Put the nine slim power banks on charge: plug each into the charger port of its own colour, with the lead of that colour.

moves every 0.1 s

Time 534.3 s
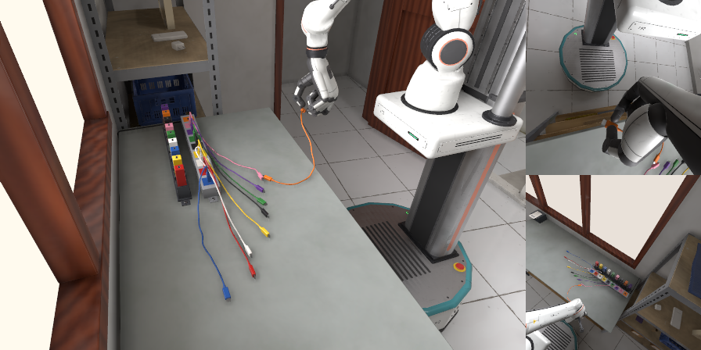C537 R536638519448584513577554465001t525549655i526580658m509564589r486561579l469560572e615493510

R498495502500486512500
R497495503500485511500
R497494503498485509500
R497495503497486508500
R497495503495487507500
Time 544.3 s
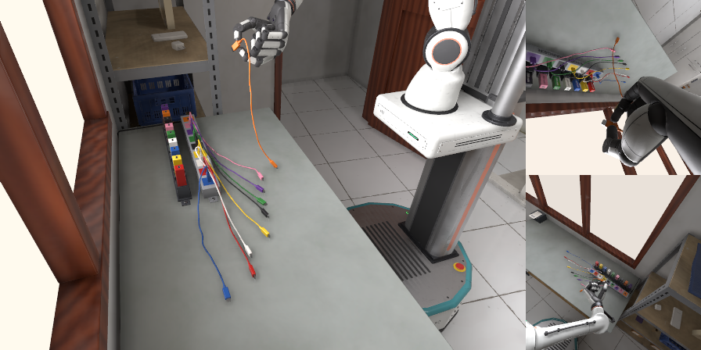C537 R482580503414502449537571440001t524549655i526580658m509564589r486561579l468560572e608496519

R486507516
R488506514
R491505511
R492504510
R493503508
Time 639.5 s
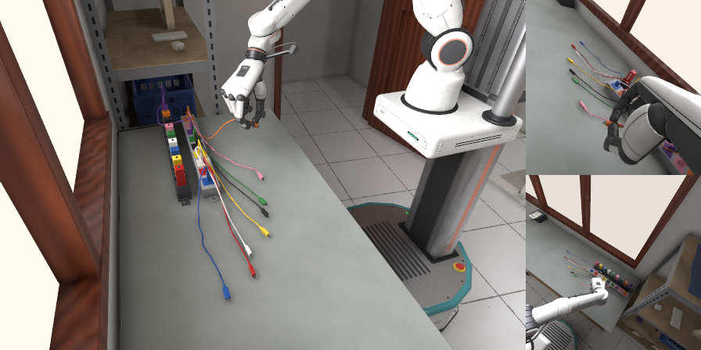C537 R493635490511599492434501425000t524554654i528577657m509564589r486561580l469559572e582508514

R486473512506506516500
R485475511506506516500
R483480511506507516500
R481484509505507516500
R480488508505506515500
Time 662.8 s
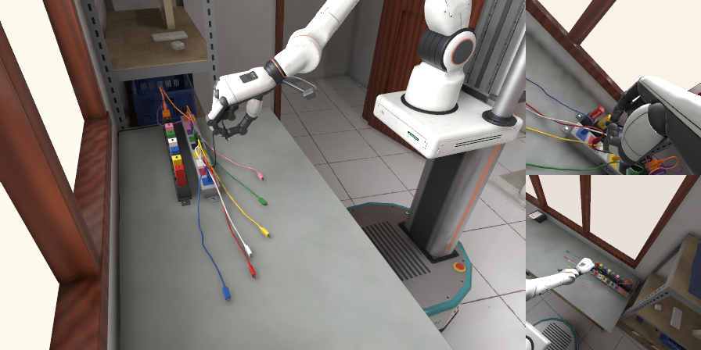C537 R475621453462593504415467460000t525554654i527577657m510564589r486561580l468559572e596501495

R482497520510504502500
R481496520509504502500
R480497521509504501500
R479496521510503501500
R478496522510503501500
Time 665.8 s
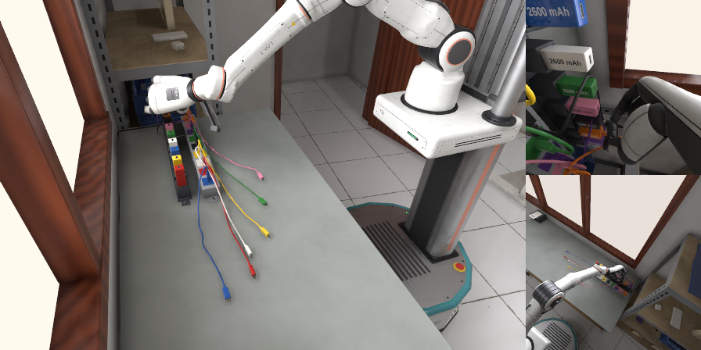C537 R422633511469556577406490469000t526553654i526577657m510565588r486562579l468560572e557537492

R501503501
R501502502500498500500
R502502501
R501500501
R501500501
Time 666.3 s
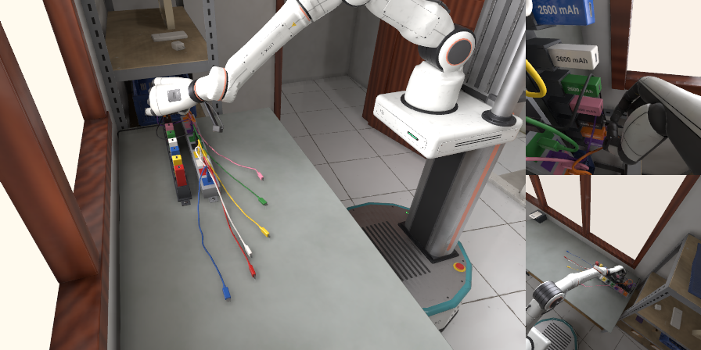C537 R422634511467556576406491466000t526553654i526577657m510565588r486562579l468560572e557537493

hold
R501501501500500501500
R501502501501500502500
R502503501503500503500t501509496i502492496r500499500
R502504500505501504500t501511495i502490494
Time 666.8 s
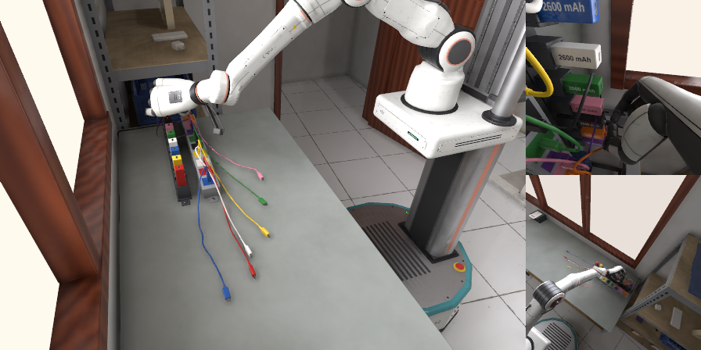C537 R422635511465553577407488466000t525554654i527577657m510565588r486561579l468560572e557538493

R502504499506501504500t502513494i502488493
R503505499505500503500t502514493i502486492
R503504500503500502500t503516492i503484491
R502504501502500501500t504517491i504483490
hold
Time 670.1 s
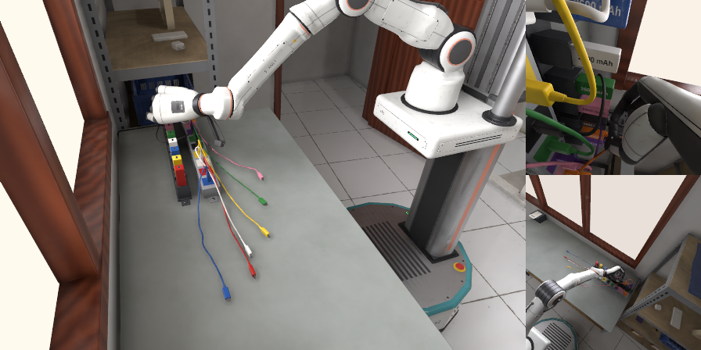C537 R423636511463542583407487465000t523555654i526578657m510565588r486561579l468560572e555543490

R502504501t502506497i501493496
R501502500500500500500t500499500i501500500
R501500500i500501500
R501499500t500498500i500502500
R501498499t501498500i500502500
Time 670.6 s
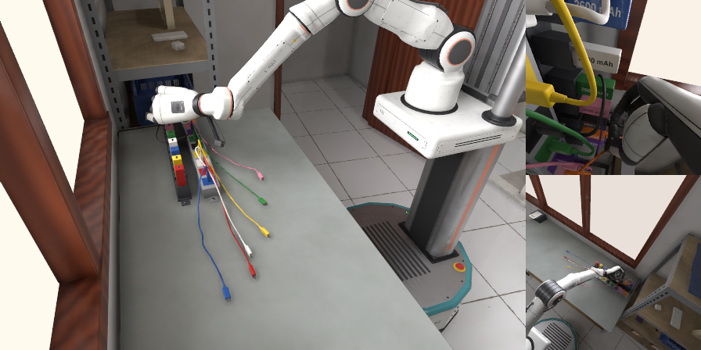C537 R423636511463543582407487465000t522553654i526580657m510565588r486561579l468560572e555542490

R501497498t501495500i500506500m500499503r500499502l500499502
R502497496i499505499m500498509l501497506
R503498495t501498500m500497510r500497508l501498504
R503497495i499500500m499499510r500498505l501498507
R504494493t501498501i500502500m499500507r500496506l500500504
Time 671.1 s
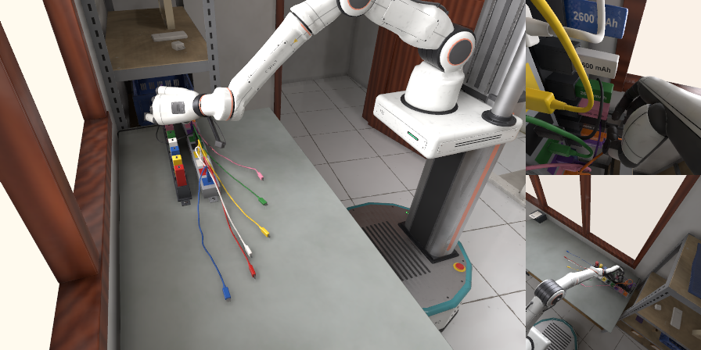C537 R423636508463542583407487465004t524548654i525585657m509561600r486558586l469557578e555542489

R508485486i500502500m500500503r500498505l500501504
R513476477498499499500m500500503l501500502
R520470472495498498500t500499500r500500503l501500502
R524472473493498498500r500501502l501499501
R516482483495499499500r500501502l500499501
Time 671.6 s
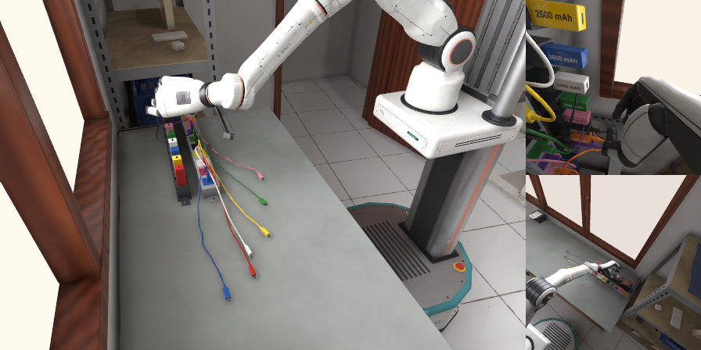C537 R431624496461548579408486463007t524546655i525588657m509561605r486556592l470557583e564529486

R506494494r500501502l500499501
R500501501499500499500
R500500502l501499501
hold
hold
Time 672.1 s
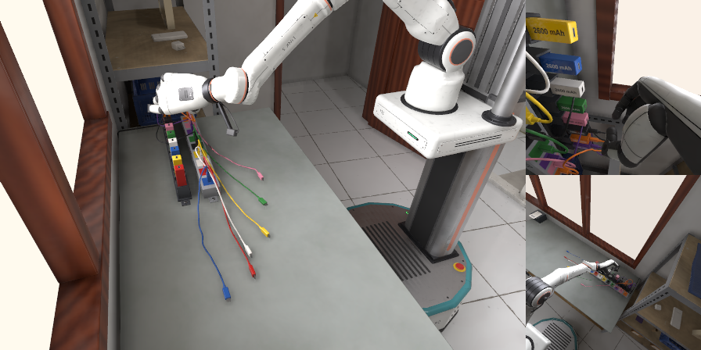C537 R432623495461550577408486462007t524546655i525588657m509561605r486557594l470555584e565528486

hold
R516492489493498499500
R531485478487495497500
R537482475484493497500
R534488478483493497500
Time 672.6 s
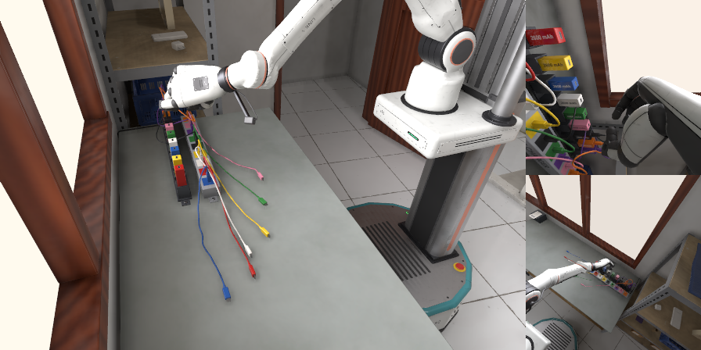C537 R444619485457564564411481458007t524546655i525588657m509561605r486557594l470555585e575516488

R531492481483494497500
R529494485483494497500
R527498489483495497500
R525501493483495496500
R522506497485496496500
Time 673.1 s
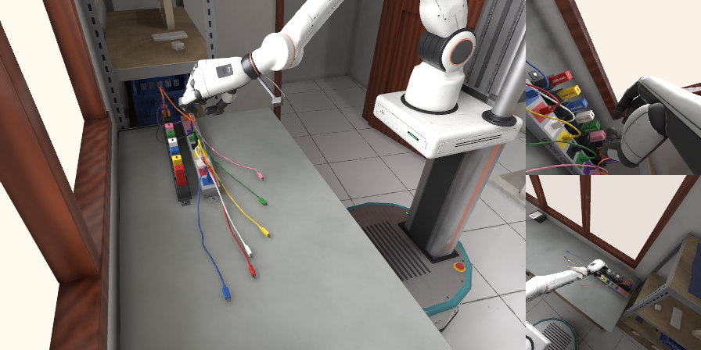C537 R458618476455581537415472456007t524546655i525588657m509561605r486557594l470555585e588505494

R519508501487497495500
R516510503488498495500
R515510504489499496500
R514510505491499496500
R513509504492499496500
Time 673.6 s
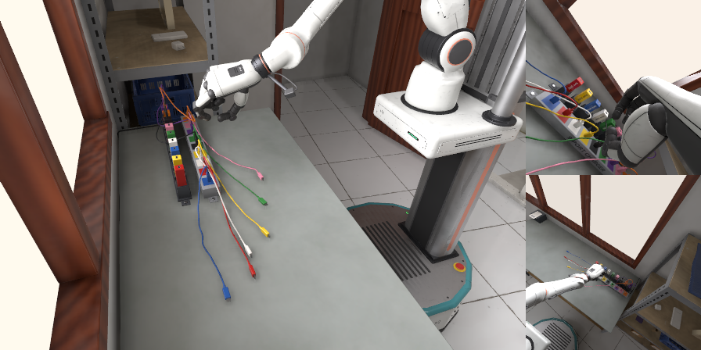C537 R466624477460590519414470459007t524546655i525588657m509561605r486557594l470555585e591503499

R513509504492499496500
R514509503492499496500
R512508503492499496500
R512508503492499495500
R512508504492499494500
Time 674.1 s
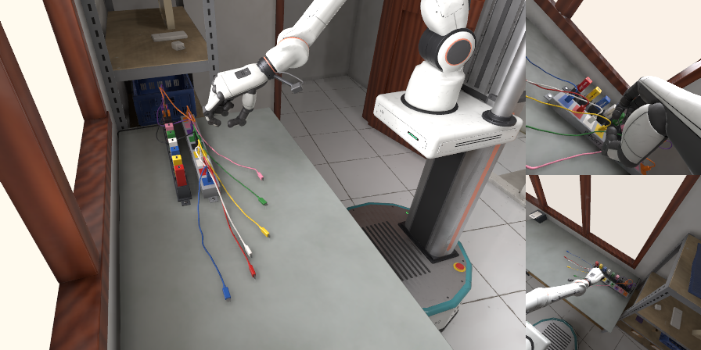C537 R472629477466594506413471461007t524546655i525588657m509561605r486557594l470555585e592502502

R513508503492499494500
R513508503493500494500
R513508503493500494500
R512508503492499493500
R512509503492499493500
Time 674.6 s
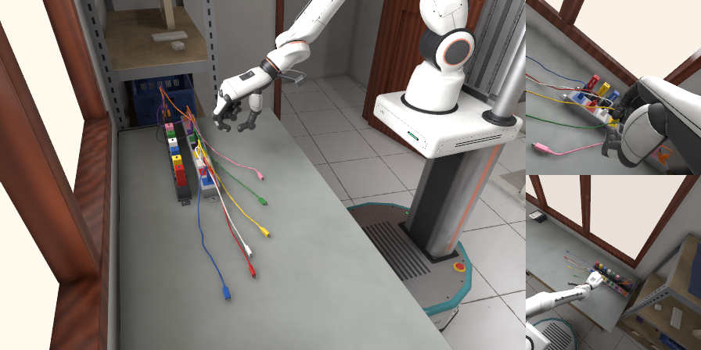C537 R480634478478597491410477464007t524546655i525588657m509561605r486557594l470555585e591502505

R513510502492499493500
R514512501491498492500
R513515500491497491500
R513517498490497489500
R514522494489496488500
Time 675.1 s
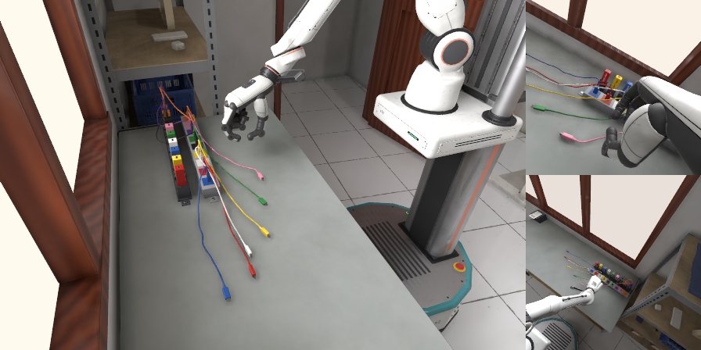C537 R487642477494597476408485463007t524546655i525588657m509561605r486557594l470555585e585505509

R514525491489495487500
R513527489490495486500
R511525489490496487500
R509519491492497491500
R506512494494498494500
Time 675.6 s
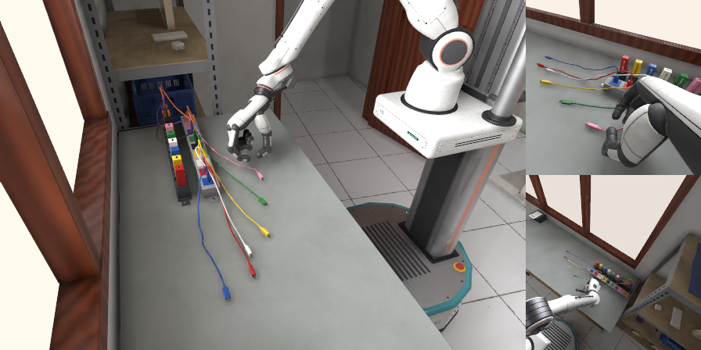C537 R495655470519589459410499457007t524546655i525588657m509561605r486557594l470555585e572516512

R503505497
hold
hold
R504501493
R508504486500501500500
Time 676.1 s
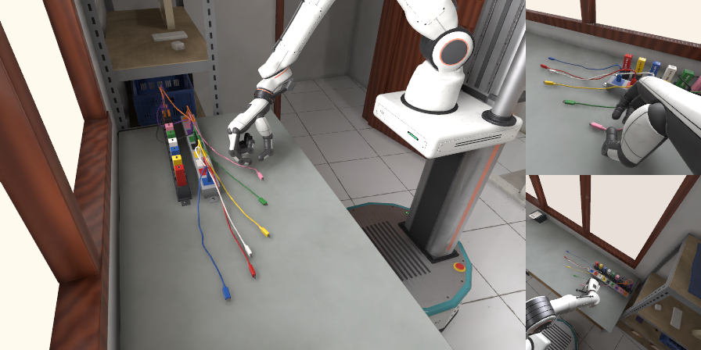C537 R496657468520588457410500457007t524546655i525588657m509561605r486557594l470555585e570518512

R511509480
R512512479500501500500
R508513486
R504510495500501501500
R501505500
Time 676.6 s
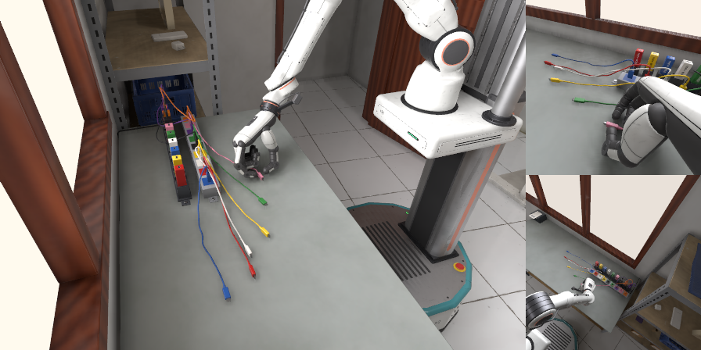C537 R500663460519588457409500458007t524546655i525588657m509561605r486557594l470555585e568519507

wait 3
R501499501
R501500501
hold
R501500501
R501501501
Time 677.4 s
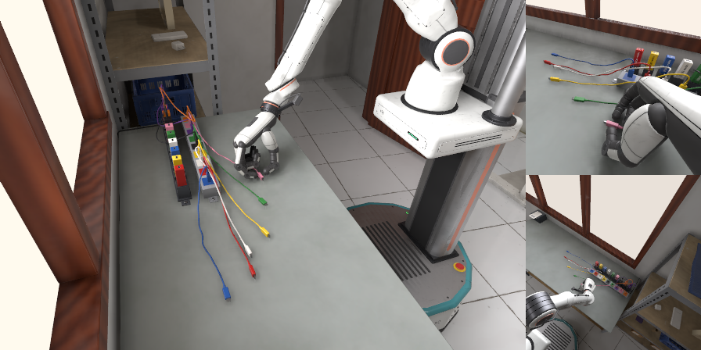C537 R500663461519588457409500458007t524546655i525588657m509561605r486557594l470555585e568520507

hold
R501501500
R501501500
R501502500
R501502500
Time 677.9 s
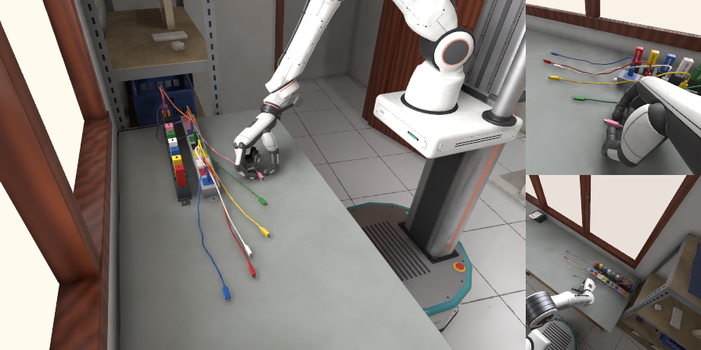C537 R500664461519588457409500458007t525546654i525587657m509561605r486557594l470555585e567520507

R501499500
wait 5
Rt500502500i500498500
Rt499505500i500495500
Ri500495500
Rt500504500i501495500
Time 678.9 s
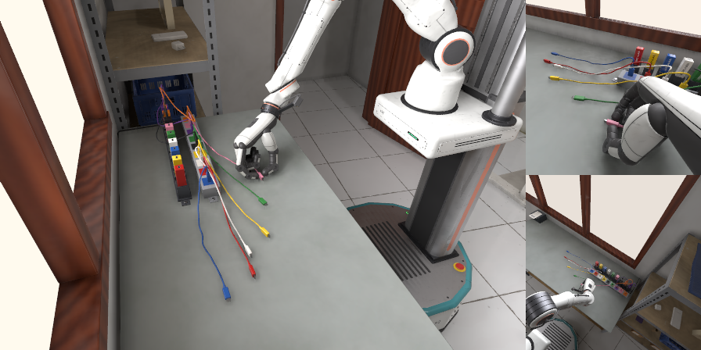C537 R500664461519588457409500458001t524550654i525583657m509561605r486557594l470555585e568520507

Ri501495500
Rt500503500i500494500
Rt500503500i500494500
Rt500499500i500499499
Rt500501499i500498498r500500499l500500499
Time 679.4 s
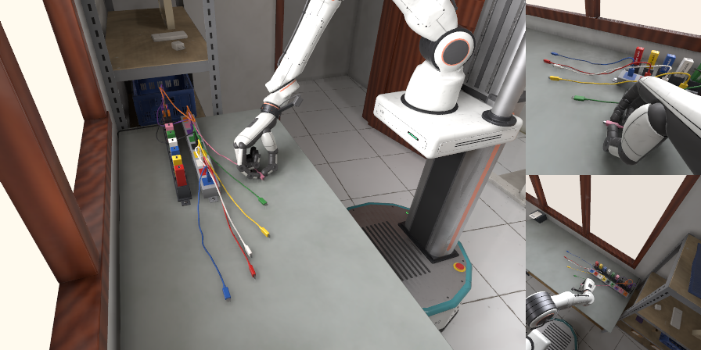C537 R500664461519588457409500458000t524552655i526578658m509561605r486557594l470555585e568520507

Rt501504498i501496497m500500496r500500496l501500496
hold
R500496500m500500495r500500496l501501496
R500493500t500502499i500498499m500500495r500500496l501501496
R501490501r500500496l500501497
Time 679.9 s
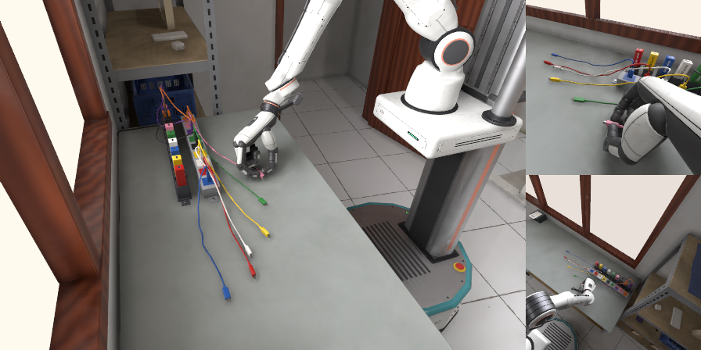C537 R500663461519588457409500458000t525553654i526578657m509562598r487556587l471556578e568520507

R502488501m500501497r499501497l500501498
R501484500r499502498
R500481500
R501487500
Ri500497499r500501499
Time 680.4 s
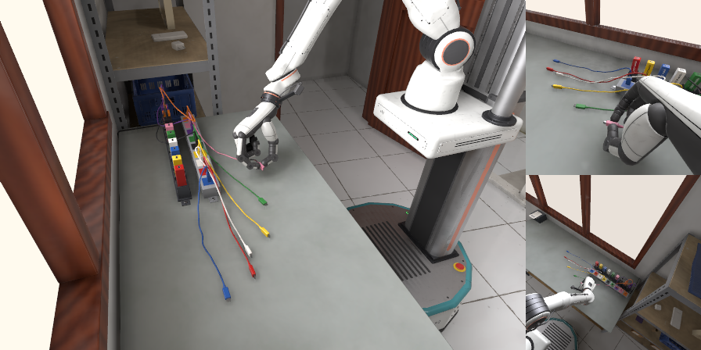C537 R500656461519588457409500459000t524552654i526578657m509563596r486558585l470557577e573515507

R501499500m500500499l500500499
hold
Rm500500501r500501500l500500501
R499495502502501501500t501505498i501494497m499500500l501500500
R496489505504501503500t501508497i502492496m500500498r500501498l501501499
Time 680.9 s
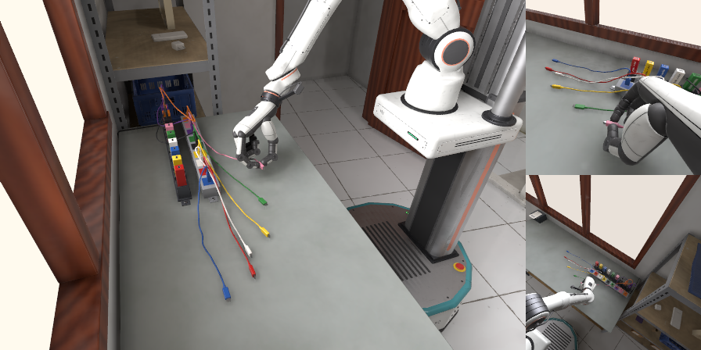C537 R500654461518589459409499459000t525553654i526577657m509563595r486559585l470557577e574514507

R493479509508502507500t501509496i502491495m500501496r499501497l500501497
R489471513511504510500m500501496r499501496l500501497
R487466515512505513500t501510496i501491495m500501497
R486466516512504514500t502512495i502489494r500501498l500501498
R488469515511504512500t502513494i503487493m500500499
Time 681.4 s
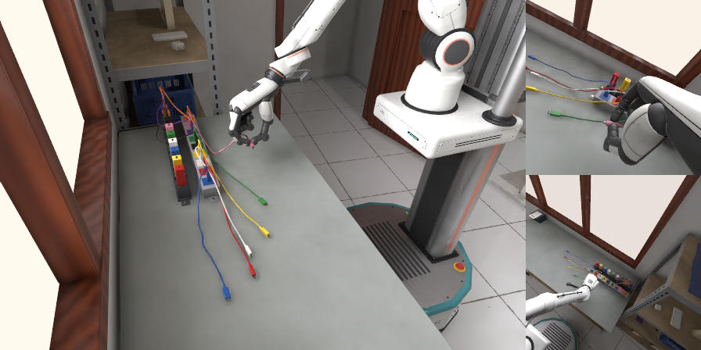C537 R491639470496597477407487465000t524554654i527577657m509564590r486560580l469559573e588504506

R489472513510503511500t502515492i503485491m500500499r500501499
R490474511508503511500t502516492i502483490
R489478510507502510500t502517491i501483489
R489481510507501510500t503517491
R488484509507501509500
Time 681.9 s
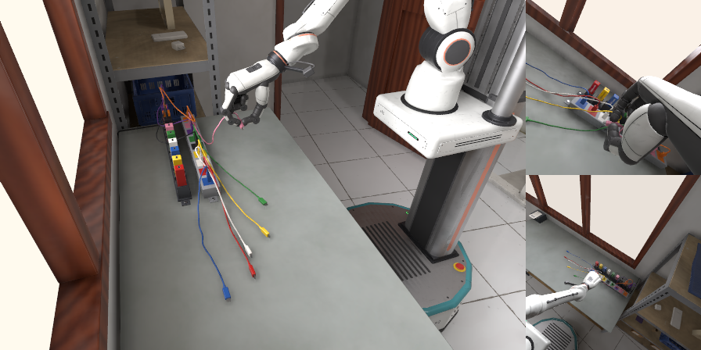C537 R485628476478597490409476466000t524554654i528577657m509564589r486561580l469559572e598499505

R487487508507502508500
R486488506508502508500t502514493i501486491m500500499r500501499
R486490505508501507500t503514493
R485491505508501506500i503486492
R483494505508502505500t503509496i502491495m500501499r499501499l500500499
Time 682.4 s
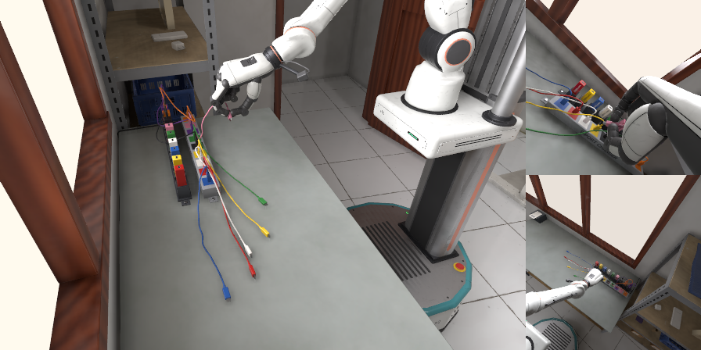C537 R475622480465593505412469464000t525554654i527577657m509564588r486562579l469559572e599499504

R482495504508502505500t502508496
R483497504508502504500t502510495i501490494m500500501l501500500
R482496504508502503500t502512494i502488493r500499500
R482496504508502503500t502514493i502486492
R482496504508502502500t503516492i503485491
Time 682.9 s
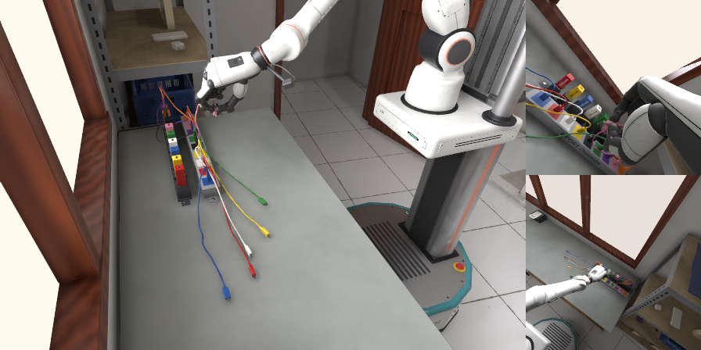C537 R464620483460590520412469463000t524553654i526577657m509564589r485561579l469559572e594501501

R482496504508503502500t503518491i504483490
R481496503509503502500i502483489
R480496504509502501500t503518491i500482489
R479496504509502501500t504519490i504482489
R477495504510502502500
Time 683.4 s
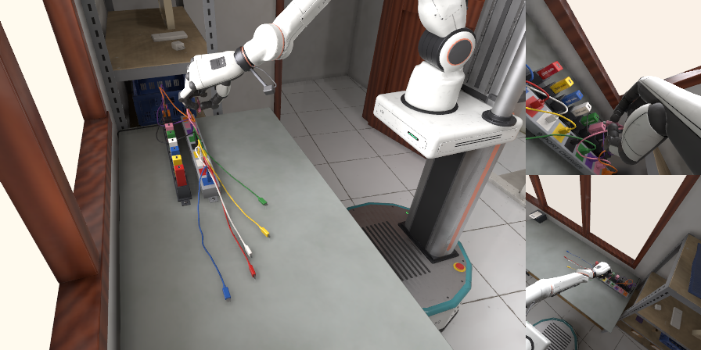C537 R454619485460585534411474463000t524554654i526577657m509564589r485561579l469559572e587505498

R475495504511502502500
R471495506513503502500
R468495507515504502500
R467500508517505501500
R468507510517506500500
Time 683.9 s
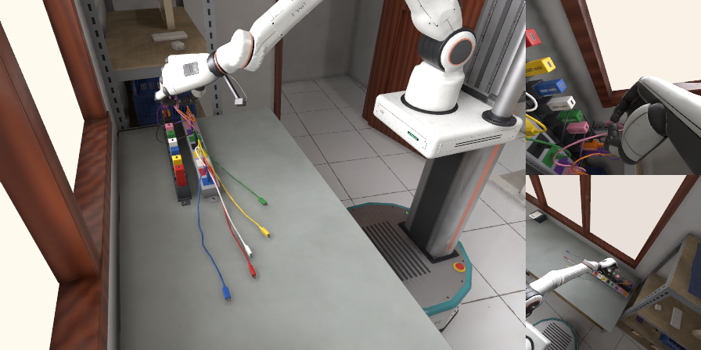C537 R436617490464571560408484464000t524554654i526577657m509564589r485561579l469559572e575515492

R472519514516506500500
R478527517515505500500
R485530517511504501500
R490528514508503501500
R495520509
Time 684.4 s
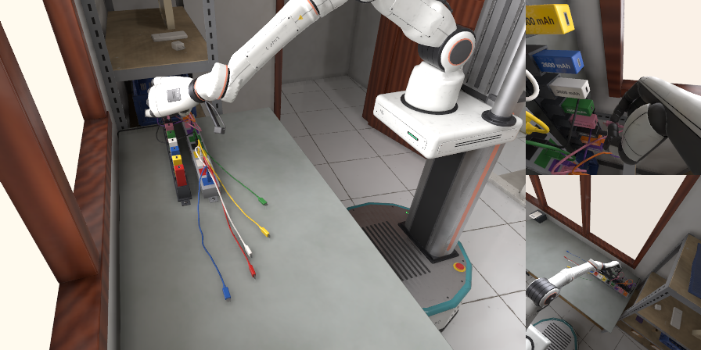C537 R427631499471558576405492470000t524554654i526577657m509564589r485561579l469559572e560534488

R498511505502500502500
hold
R501500501t503515492i503485491m500500499r500501500
Rt503511495i502489494m500500498r500501499
Rt503508496i502491495m500500499
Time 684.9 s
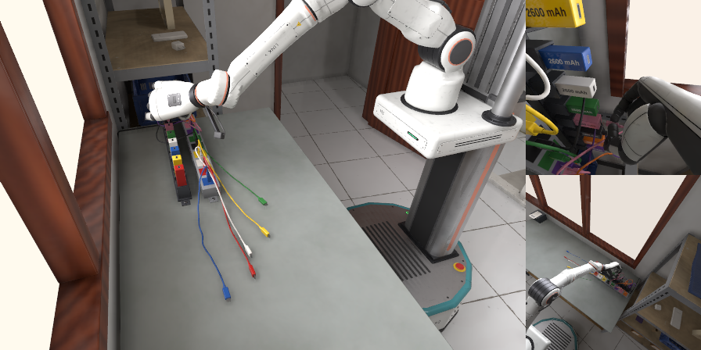C537 R426633500470557576405491469000t524554654i526577657m509564588r486562579l469559572e559536487

hold
R501500501m500500501
R501501500499499502500
R502503500499498503500
R502503500
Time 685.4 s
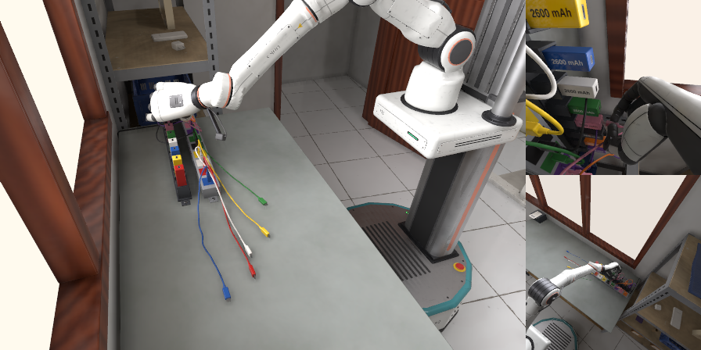C537 R426634500467557575406488468000t525553654i527577657m509564588r486562579l469559571e559536488

R501502500500499501500
hold
R501501501t502509496r500499500
hold
R501501502500500501500
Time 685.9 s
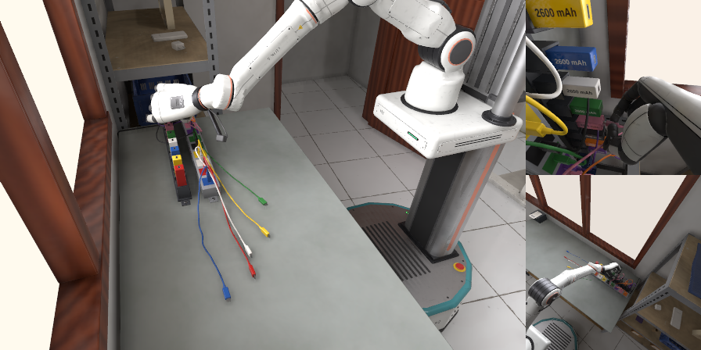C537 R426634500466557575406488467000t525553654i527577657m509564588r486561579l469559572e559536488

R501501502500500502500t503512495i502489494
R502502502501500502500t503514494i502487493
R502503501502500503500t503515492i503485491
R502504501503500503500t503517491i503483490
R502505500504500503500t504518491i502481489
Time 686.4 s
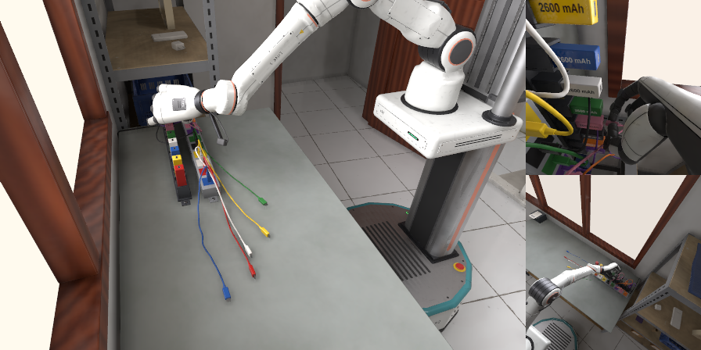C537 R426634500463552577407484467000t525554654i531577657m509564588r486561579l469559572e558537487

R503507500503500503500i499482488
hold
Ri504482489
hold
hold
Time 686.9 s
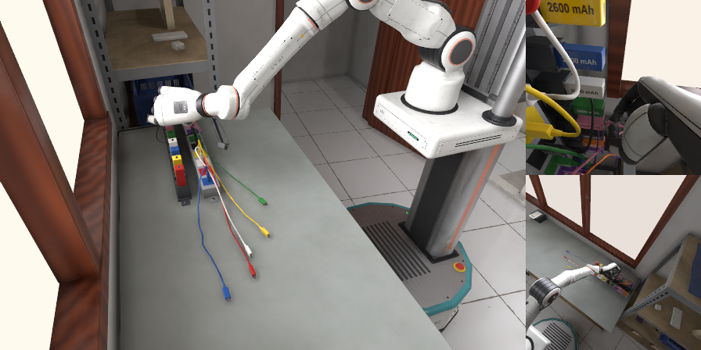C537 R426635500462550578408482466000t523554654i526577657m509564588r486561579l469559572e558538486

hold
hold
hold
Rt503519490i504481488
Rt504521489i505479486
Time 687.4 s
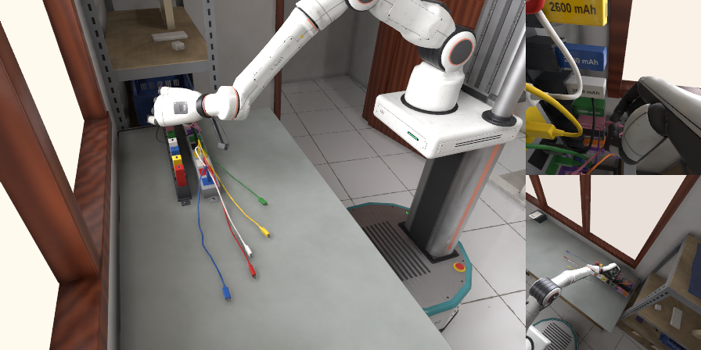C537 R426635500462550578408482466000t523554654i526577657m509564588r486561579l469559572e558538486

R502504501502501500500t504524487i505476484
R502505500503501500500t505524486i506475483
R502506500503500500500
R502507501503500500500t505525486
R502507501
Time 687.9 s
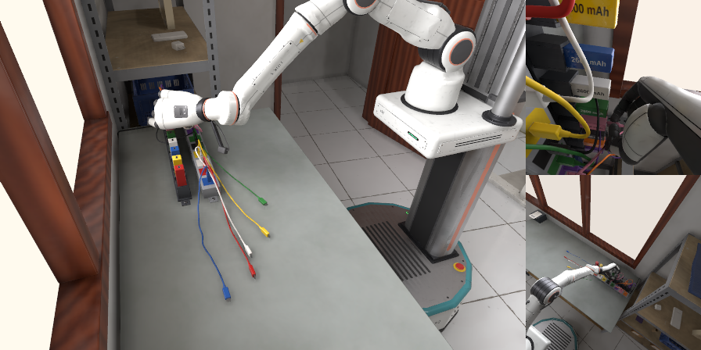C537 R426636499462546580408483466000t522554654i526577657m509564588r486561579l469559572e557540485

R502507501
hold
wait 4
R502503502t505523488i505477485m500500501r500500501l500500501
R501501502500500500500t504513493i503487491m500500503r500497504l501500504
R501500501t502500499i500501497m500499508r500499507l501497509
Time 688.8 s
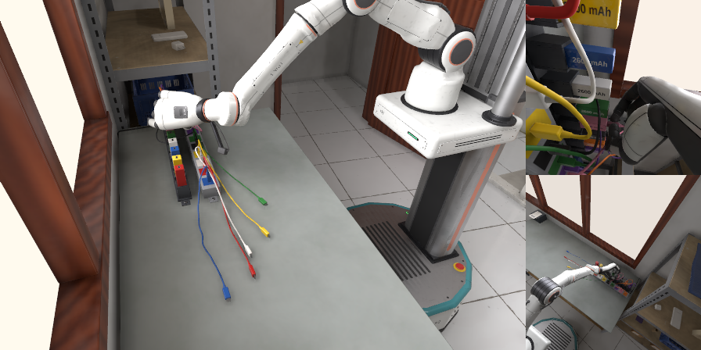C537 R426636499462546580408483466000t523554654i526578657m509564591r486559582l469559574e557541485

R501499501t502495501i499507499m500498514r500498508l501497507
R501499499t502494501i499507500l500499504
R502498498t501494502i499506501m500500507l500500502
R502498496t500498500i499501500m500500503r500500503l501500502
R503497495i500499500l501500502
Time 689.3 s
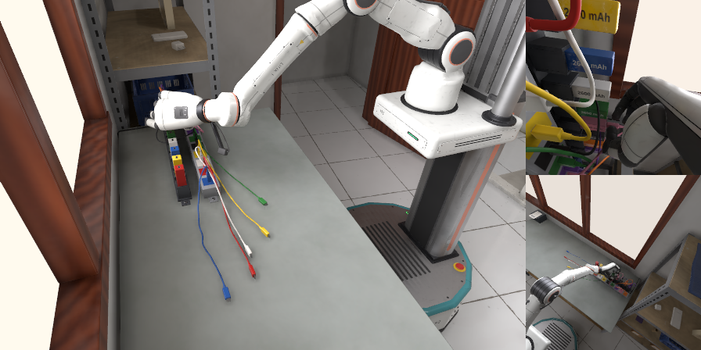C537 R427636498462546580408483466004t524548655i525586657m509562605r486558590l469556582e557541485

R503497495r500500503l501500502
R504494494t500497500i500502500r500500503
R508485485i500503500r500499502l500499502
R514475476499499499500r500499502
R521469470496498497500
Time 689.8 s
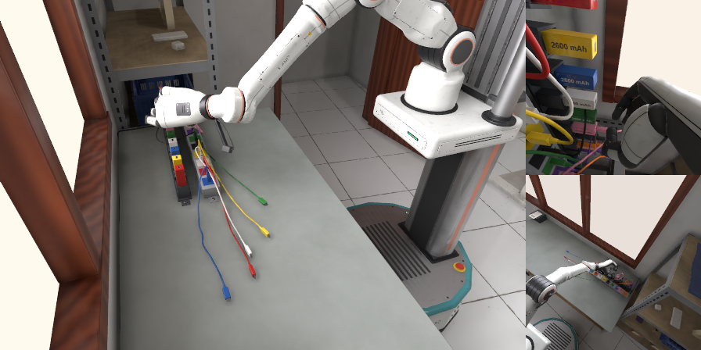C537 R431629489461547579408484465008t524546654i525588657m509562605r486557594l469556585e561536482

R524471470493498497500t500499500l501500500
R517482481495498498500
hold
hold
R500499501
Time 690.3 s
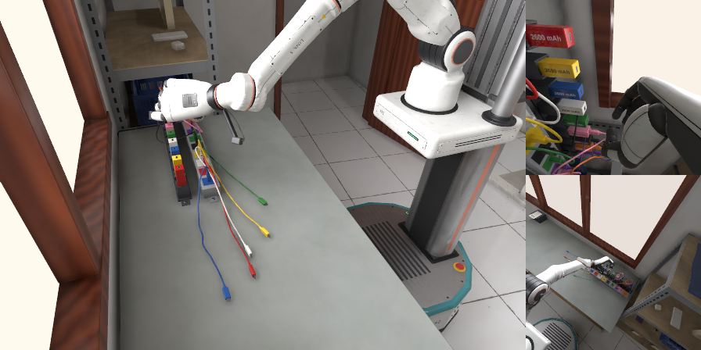C537 R436623482461552576408484463009t524545654i525588657m509562605r486557594l470556584e568527481

R504497498499500499500
R516491487494497498500
R529486475488493497500
R535484470485491497500
R533488474484491497500
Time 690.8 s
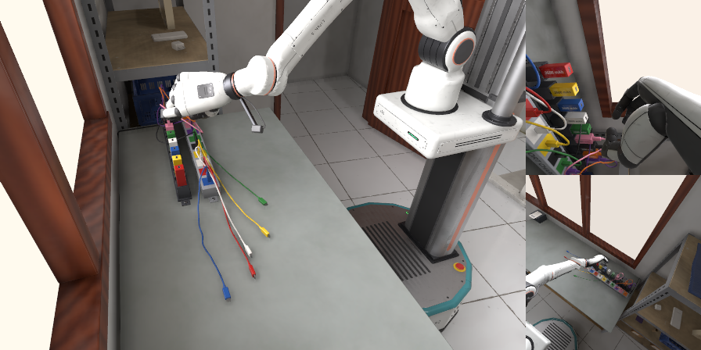C537 R448618471455565561412480457009t524545654i525588657m509562605r486557594l470556584e577516483

R529493479483491497500
R527496482483492497500
R524500486484492496500
R522503489485493496500
R519506493486494495500
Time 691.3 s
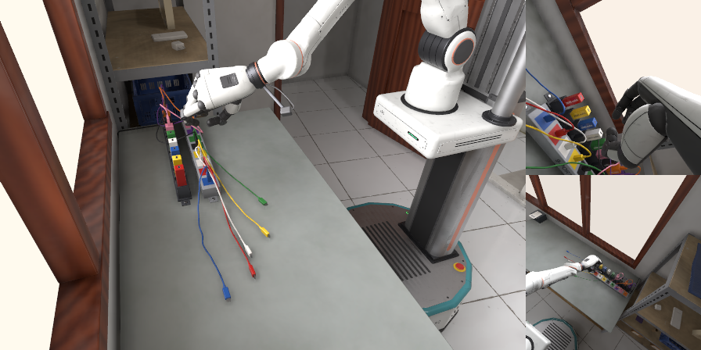C537 R461619460452581533418471451009t524545654i525588657m509562605r486557594l470556584e589506489

R517508495487495495500
R515510497489496495500
R513510498490496495500
R512510498491496495500
R512510499492496495500
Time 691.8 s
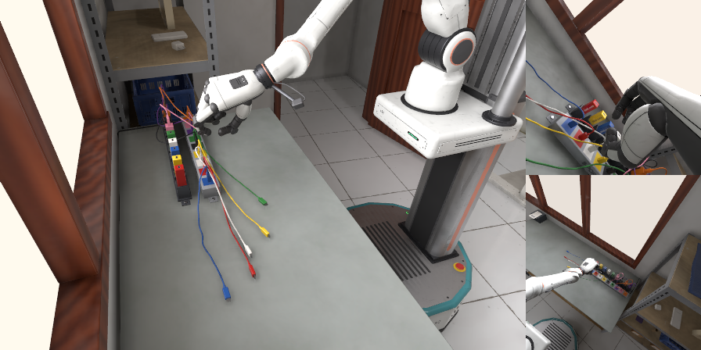C537 R468625457458590513419469450009t524545654i525588657m509562605r486557594l470556584e591504493

R512508498492497495500
R511508498493497495500
R511508498493497495500
R511508498493497494500
R511507498493497494500
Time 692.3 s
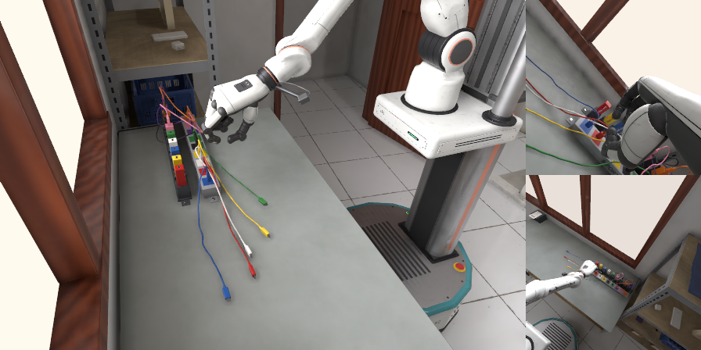C537 R474629454466594500419471449009t524545654i525588657m509562605r486557594l470556584e590504496

R511508498494498493500
R511508497494498493500
R510507498494498493500
R511508498495498492500
R511508497496499491500
